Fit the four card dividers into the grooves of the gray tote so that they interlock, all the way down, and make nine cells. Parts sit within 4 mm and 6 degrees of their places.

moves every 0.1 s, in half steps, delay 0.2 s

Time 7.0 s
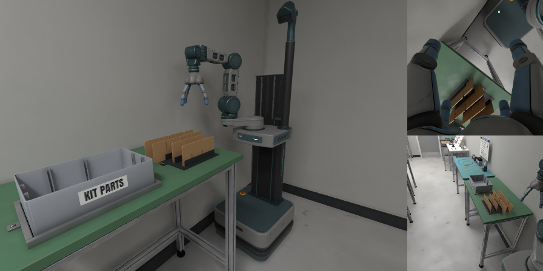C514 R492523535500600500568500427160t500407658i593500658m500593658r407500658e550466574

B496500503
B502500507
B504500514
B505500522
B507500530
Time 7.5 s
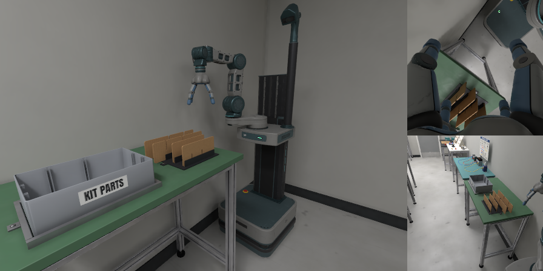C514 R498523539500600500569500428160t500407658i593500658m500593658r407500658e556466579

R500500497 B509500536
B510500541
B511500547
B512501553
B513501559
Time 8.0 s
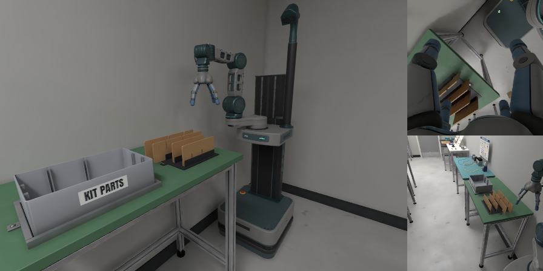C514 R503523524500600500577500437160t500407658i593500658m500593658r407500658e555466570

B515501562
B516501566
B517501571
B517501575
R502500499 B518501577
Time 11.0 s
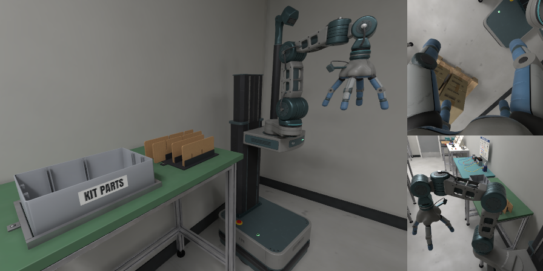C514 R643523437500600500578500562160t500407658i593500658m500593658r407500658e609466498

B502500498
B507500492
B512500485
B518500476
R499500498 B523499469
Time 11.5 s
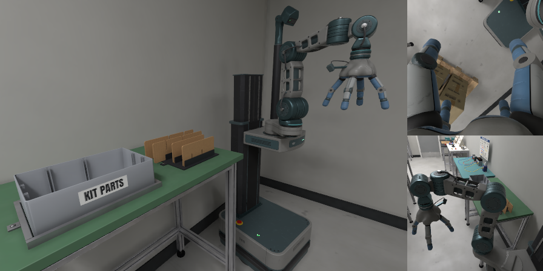C514 R643522436500600500579500562160t500407658i593500658m500593658r407500658e609466497

B528499463
B533498458
B539498452
R499502498 B543497447
B547497443
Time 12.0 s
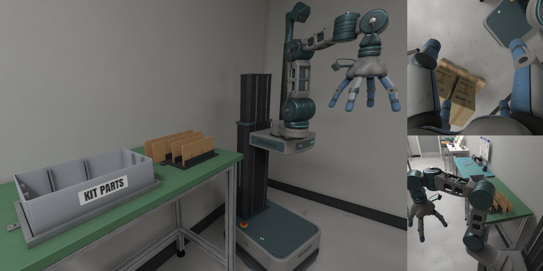C514 R639522421500600500585500553160t500407658i593500658m500593658r407500658e612466485

B551496439
B555496436
R499500498 B559495433
B562495430
B564495428
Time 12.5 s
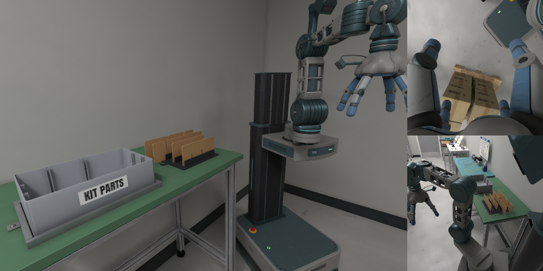C514 R625523392500600500594500533160t500407658i593500658m500593658r407500658e613466461

B566495426
B569494423
B570494422
B571494422
B571494422
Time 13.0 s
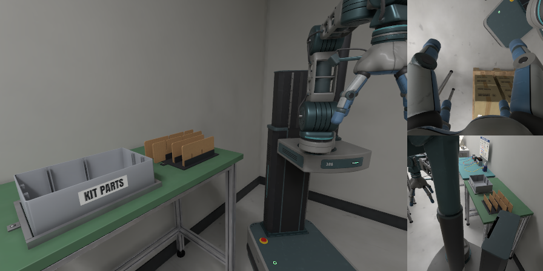C514 R597522360500600500600500504160t500407658i593500658m500593658r407500658e606466429

B571494421
B571494421
B571494422
B570494423
B568494425
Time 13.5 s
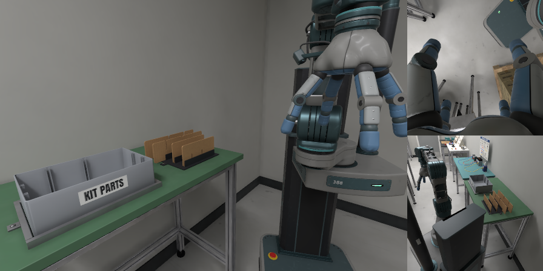C514 R559523336500600500596500472160t500407658i593500658m500593658r407500658e589466399

B566494427
B564495430
B561495434
B558496437
B554496441
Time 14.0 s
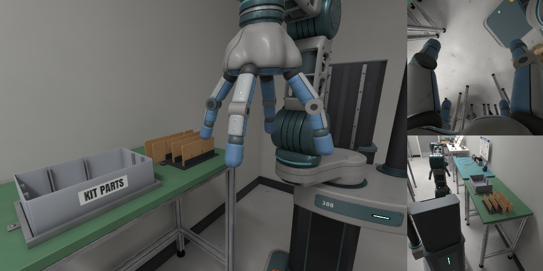C514 R516523325500600500583500445160t500407658i593500658m500593658r407500658e564466376

B550496446
B547497451
B543497458
R502500499 B537498462
B532498468
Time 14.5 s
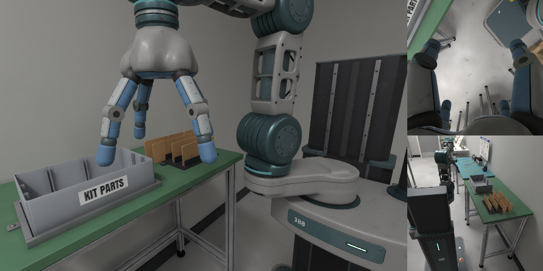C514 R482523326500600500568500426160t500407658i593500658m500593658r407500658e540466364

B528499474
B523499480
B518499487
R503498500 B512499491
R502498499 B506500496
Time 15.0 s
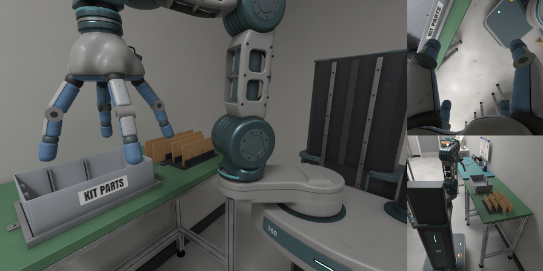C514 R462523330500600500557500418160t500407658i593500658m500593658r407500658e525466360

hold
hold
hold
hold
R501500507500504500500t500509500i491500500m500491500r509500500 B500500500
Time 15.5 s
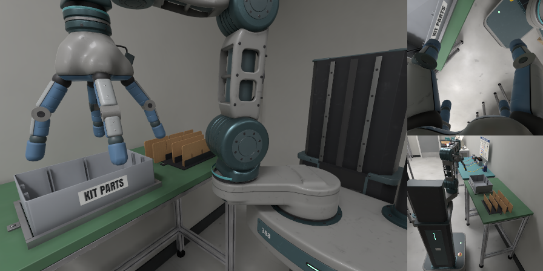C514 R459523329500600500555500417160t500407658i593500658m500593658r407500658e522466358

R502500519500508500500t500512500i488500500m500488500r512500500
R506500549500522500500t500511500i489500500m500489500r511500500e513502526
R507500579500536500500t500511499i490500499m500490499r510500499e519502549
R510500605500546500500t500511500i489500500m500489500r511500500e523500569
R513502618500552500500t500511500i489500500m500489500r511500500e523500576
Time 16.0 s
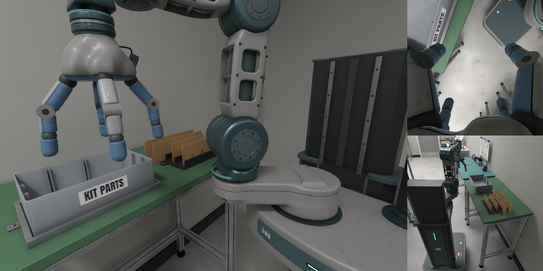C514 R459523334500600500549500413146t500418658i583500658m500583658r417500658e524467361

R514502625500556500500t500512500i489500500m500489500r511500500e527500565
R512504626500556500500t500511500i489500500m500489500r511500500e530498543
R511506625499556498500t500511500i489500500m500489500r511500500e533502506
R511508625500556500500t500512500i489500500m500489500r511500500e530504470
R515512624502556499500t500512500i489500500m500489500r511500500e515504462
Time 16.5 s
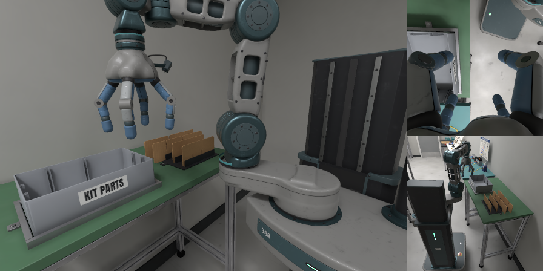C514 R462523365500600500502500400113t500436658i567500658m500567658r433500658e531467377

R517512623502556499500t500512500i488500500m500488500r511500500e499502483
R518516624502558499500t500512500i488500500m500488500r512500500e489498506
R515532627503558500500t500512500i488500500m500488500r512500500
R511540625503556500500t500513500i487500500m500487500r513500500
R511542625503556500500t500513500i487500500m500487500r513500500
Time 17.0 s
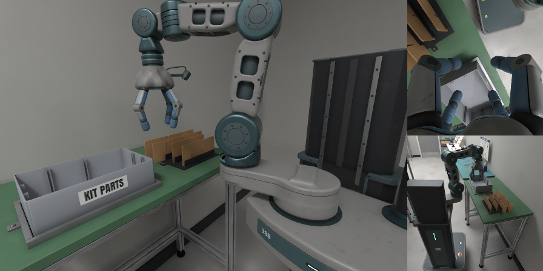C514 R466528399500600499451499413078t500454658i551500658m500551658r449500658e533467374

R511544625503558500500t500513500i487500500m500487500r513500500
R511544625503558500500t500512500i487500500m500487500r513500500
R511542625503556500500t500506500i487500500m500487500r513500500
R511540625503556500500t500503498i495500498m500495498r505500498
R510534618503552500500t500512495i484500493m500484493r516500493
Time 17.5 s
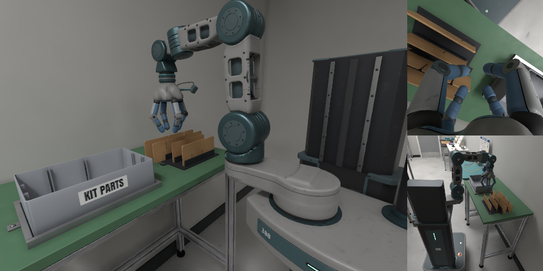C514 R470539433501600499413500450040t500473658i532500658m500532658r467500658e524467387

R510528605503546500500t500503499i495500498m500495498r505500498
R506520575501534502500t500508497i486500495m500486495r514500495
R502514544501520502500t500510495i482500491m500482491r518500491
R499508518503508500500t500495502i504500503m500504503r496500503
hold
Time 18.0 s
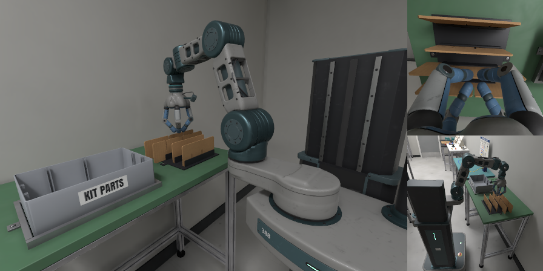C514 R473548462501600499400500492017t500482655i518500654m500518654r482500654e516471405

Ri511500506
R499500498501500502500
hold
hold
R497506500
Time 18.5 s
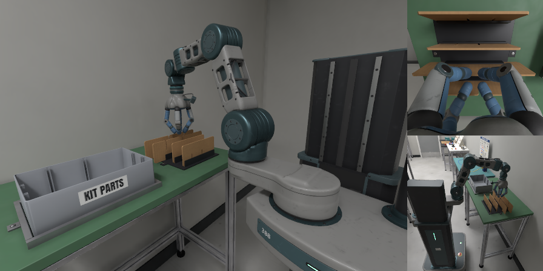C514 R473549464500600500400500495024t500478657i521500657m500521657r479500657e515472406

R496514501
R496528501
R496538501t500504500i495500500m500496500r504500500
R498534501
R500520500t500504500i495500500m500496500r504500500
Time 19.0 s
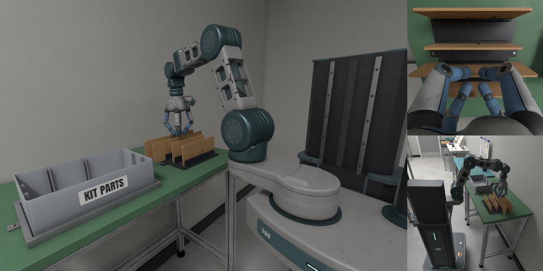C514 R472552464500600500400500496025t500478657i522500657m500522657r478500657e514472407

R502508499t500504500i495500500m500496500r504500500
Rt500504500i495500500m500496500r504500500
Rt500504500i495500500m500496500r504500500
Rt500504500i495500500m500496500r504500500
Rt500504500i500500499m500501500r499500500
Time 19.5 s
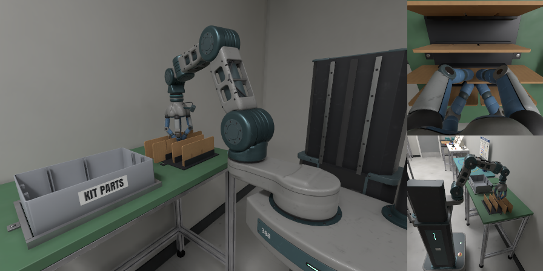C514 R472557464500600500400500496014t500484657i515500658m500516657r483500657e514473408

Rt500504498i492500496m500493497r507500497
Rt500513492i477500486m500478487r522500487
Rt500520486i465500475m500465476r534500476
R500498500t500522484i463500471m500464472r536500472
R500490500i464500472m500465473r534500474e500490503
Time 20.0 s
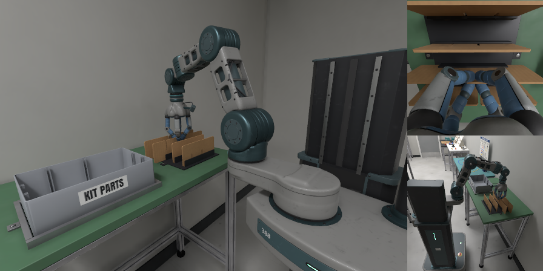C514 R472557464500600500400500496006t500488656i512500657m500513657r487500657e514473408

R500474500t500521486e500474503
R500458500e500462503
R500450500e500458500
R500452500e500458500
R500462500e498460501
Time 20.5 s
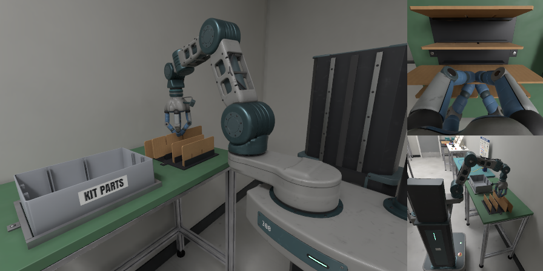C514 R472550464500600500400500496004t500489655i511500657m500512656r488500656e514468408

R500478500e498466504
hold
hold
hold
hold
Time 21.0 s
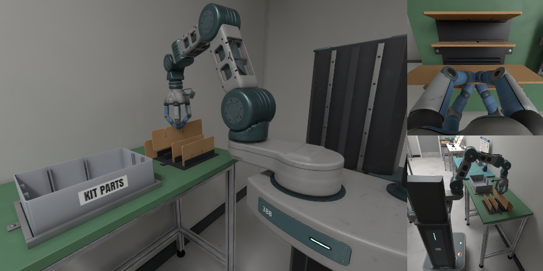C514 R472544464500600500400500496004t500489655i511500657m500512656r488500656e514459408

hold
R500490500
R499478498
R500460497
R499444498
R496442495
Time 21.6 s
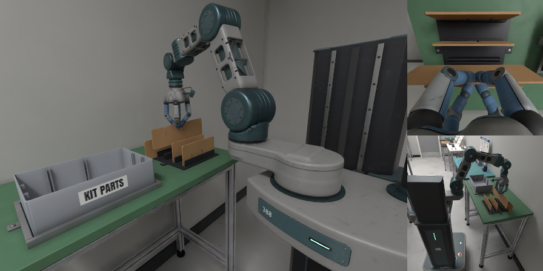C514 R472542464500600500400500496004t500489655i511500657m500512656r488500656e514459408

R490450485t500520487r534501474
R472468459
R451486434
R435498414
R428500401
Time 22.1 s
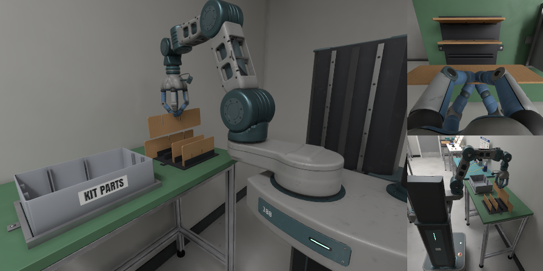C514 R469529460500600500400500496004t500489655i511500657m500512656r488500656e514457404

R426500395
R426500393
R424500394
R424500394
R424500394
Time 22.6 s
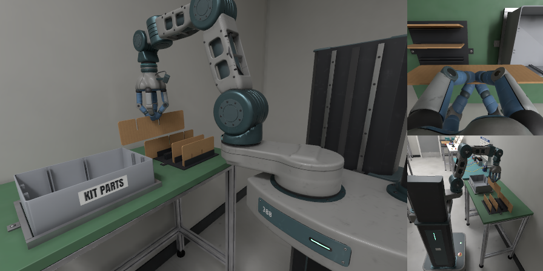C514 R450529434500600500400500496004t500489655i511500657m500512656r488500656e508456390

R424500394i465501472m500465472r534501474
R424500394
R423500395
R425504398
R432510403
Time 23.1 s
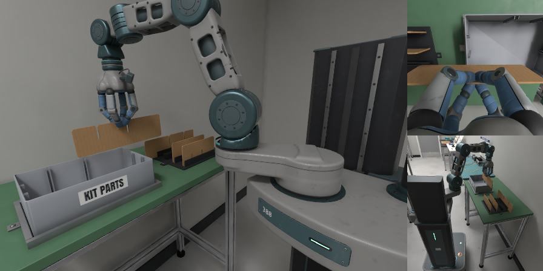C514 R430529406500600500400500496004t500489655i511500657m500512656r488500656e497458379

R446518423
R462522446
R481516474
R494508492
R500504500
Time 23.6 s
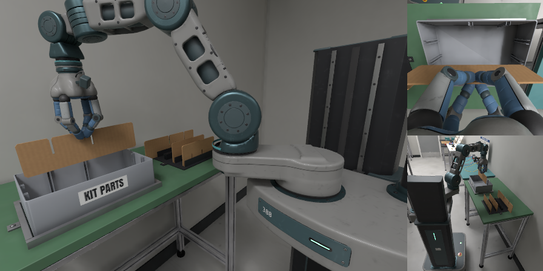C514 R414532383500600500400500496004t500489655i511500657m500512656r488500656e484462370

hold
hold
hold
hold
R500502500t500519488i465501472r534501474
R500506500500498500500
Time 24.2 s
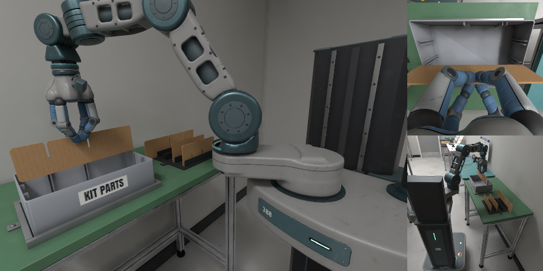C514 R413533382500600500400500496004t500489655i511500657m500512656r488500656e484462369

R500510500
R500512500i465501472r534501474
R500510500i465501472r534501474
R500510500i465501472r534501474
R500512500i465501472r534501474
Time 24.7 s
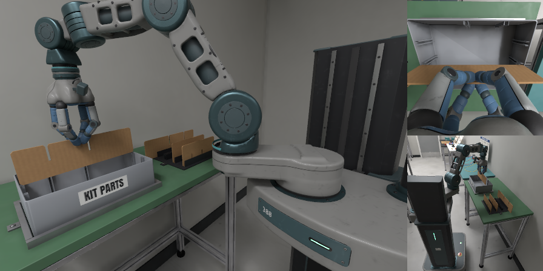C514 R413536382500600500400500495004t500489655i511500657m500512656r488500656e484463369

R500512500i465501472r534501474
R502510499i465501472r534501474
R502506499i465501472r534501474
Ri465501472m500464471r534501474
Ri465501472r534501474
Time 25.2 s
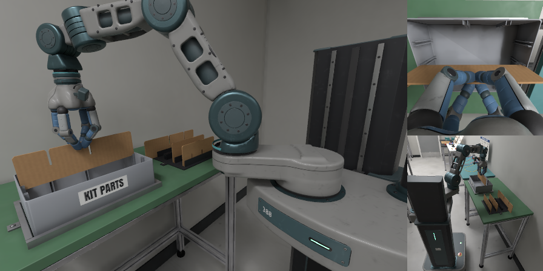C514 R413538382500600500400500495004t500489655i511500657m500512656r488500656e483463369

Ri465501472r534501474
Ri465501472r534501474
R500502500i465501472r534501474
R500506500i465501472r534501474
R501516502i465501472r534501474
R501526502498500501500i465501472r534501474
R501538502i465501472r534501474e502502512
R503546500500500503500i465501472r534502474
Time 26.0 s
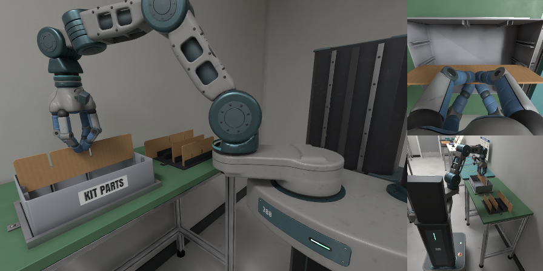C514 R413541382500600500400500495004t500489655i511500657m500512656r488500656e483463369

R501550502500500503500i465502472r534502474
R502550499i465502472r534502474
R500544500498500501500i465502472r534502474
R500536500i465502473r534502474
R501522502i465502473r534502474
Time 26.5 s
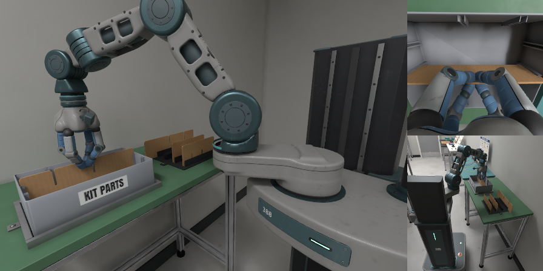C514 R413554382498600499400498495004t500489655i511500657m500512656r488500656e482464371

R500510500i465502473r534502474
Rt500518489i465502472r534502474
R500502500i465502472r534502474
Ri465502472r534502474
Ri465502473r534502474
Rt500515491i471501479m500470478r528501480
Rt500506497i488501493m500488493r511501494
R500500500t500499500i501500500m500501500r499500500
Rt500497500i503500500m500503500r497500500
Rt500497500i503500500m500503500r497500500
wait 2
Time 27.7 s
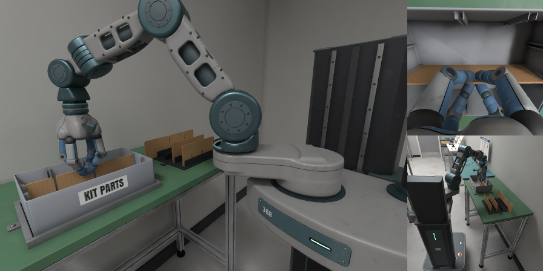C514 R413558382498600499400498495010t500486656i513500657m500515657r485500656e481465372

R500490500t500496500i506500500m500504500r496500500
R500476500t500494501i508500500m500506500r495500500
R500454500502500499500
R501438502502502496500r497500501
R506446511502510496500t500498501m500501501r498500501
R513466523500524497500
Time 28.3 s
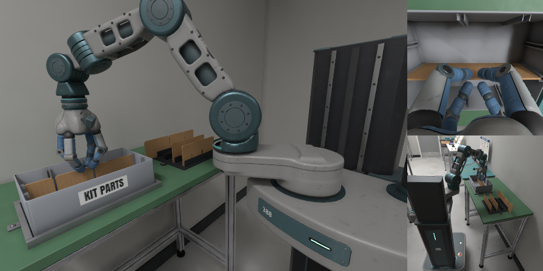C514 R413553382498600499400498495022t500480656i521500657m500521657r480500656e482464371

R526484548500548500500
R538494572500570500500
R547500590500586500500
R551500598499594498500
R553500601499596498500
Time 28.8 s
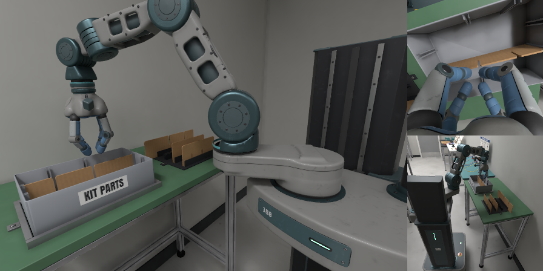C514 R419544392499600500404499528025t500478657i523500657m500522658r478500657e487461374

R553500601502596499500
R553500601502596499500
R552500599500596500500
R552500599500596500500
R552500599500596500500
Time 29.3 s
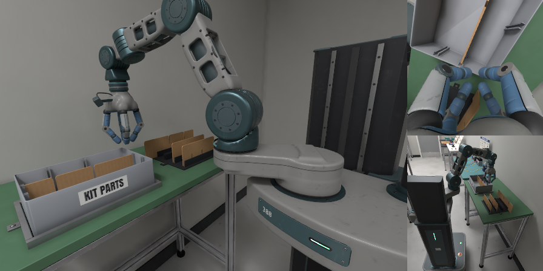C514 R433544419500600500462500592025t500478657i523500657m500522658r478500657e492460383

R552500599502598499500
R553500601502598499500
R553500601500596500500
R552502599501596502500
R552508599503596500500
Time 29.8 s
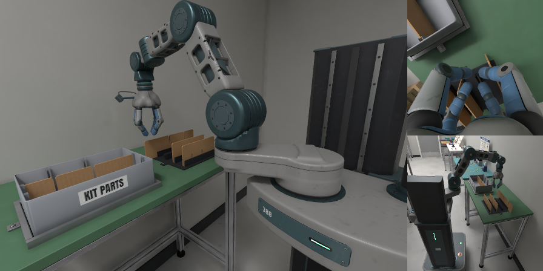C514 R447544446500600500549500587025t500478657i523500657m500522658r478500657e495463395

R548516595502592499500
R543524581500578500500
R532526562501560502500
R518518535503536500500
R509510514502514499500
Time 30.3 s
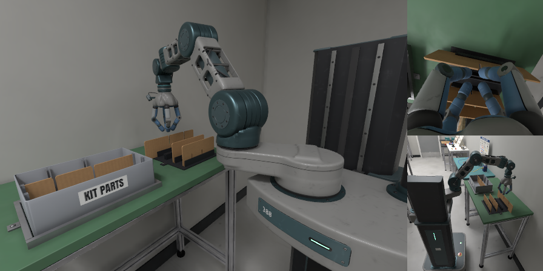C514 R460547471500600499598500521025t500478657i523500657m500522658r478500657e498470411

hold
R500500500501500502500
hold
R500500500500500500500
hold
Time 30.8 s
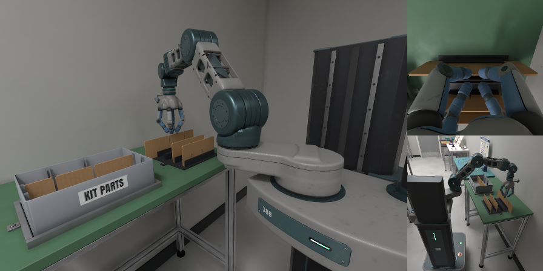C514 R463550476500600500600500504025t500478657i523500657m500522658r478500657e498472414

hold
R500504500
R498512501
R498524501
R498532501t500505500i496500500m500494500r504500500
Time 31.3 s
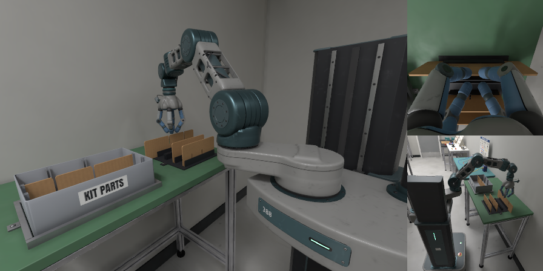C514 R463551476500600500600500504025t500478657i523500657m500522658r478500657e498472414

R500526500
R500516500t500505500m500494500r505500500
Rt500505500i496500500m500494499r505500500
R500502500t500505500i496500500m500494499r505500500
Rt500505500i496500500m500495500r505500500
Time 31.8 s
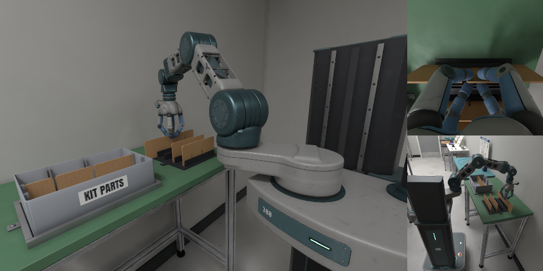C514 R463557476500600500600500504015t500483657i519500657m500517658r482500657e497474416

Rt500500499i496500500m500501500r505500500
Rt500499499i496500500m500501499r500500499
Rt500503499i499500500m500496499r502500499
Rt500513494i486500492m500482491r516500491
Rt500522488i473500481m500469480r530500480
Rt500527482i465500472m500462470r538500471
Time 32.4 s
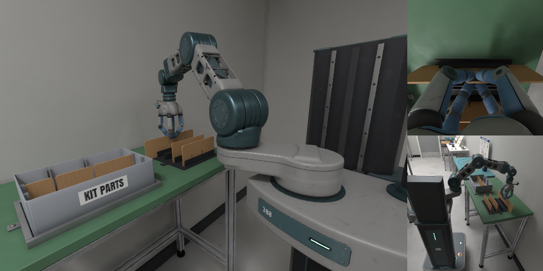C514 R462557476500600500600500504009t500486658i515500658m500514658r486500658e497474416

R500492500t500525483i466500474m500463471r536500472
R500480500r535500473
R500456500t500524484i468500476m500464472
R502434499
R502418499
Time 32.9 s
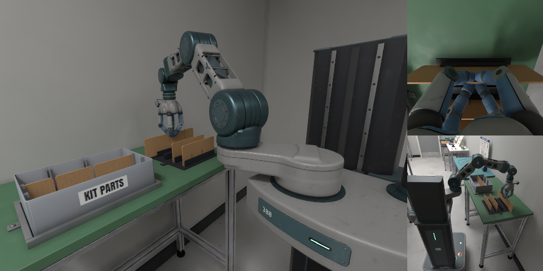C514 R463554476500600500600500504004t500489656i512500656m500511657r489500656e498474415

R500414500
R499418498500498500500
R497430493500492500500
R490454472499476498500
R483478450499458498500
